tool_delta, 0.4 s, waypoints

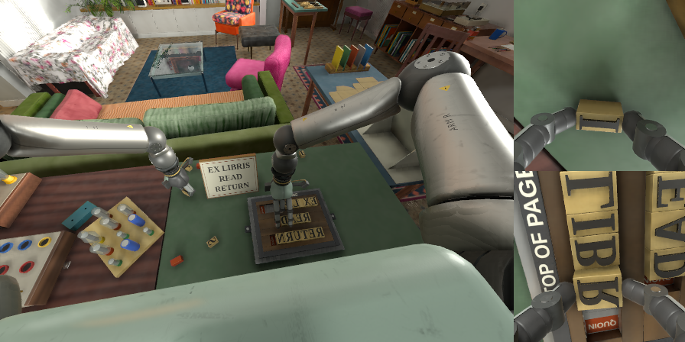R 85 626 288, 2 99 -13, 14 -13 -98, 33, tips 0 -27 145, 23 92 137, 0 24 147, -23 92 137. L -310 658 364, -2 100 1, 87 3 -50, 33, tips 0 26 145, 23 -102 129, 0 -25 147, -23 -103 129. Base. Head -9 54. Camera 685, 0 81 58, 100 0 0

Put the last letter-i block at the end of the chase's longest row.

R501502506511500500503t500499500i500500499m500501500r500500499 L500499498500500500485t500498499i500509508m500506498r500506505 B500500500
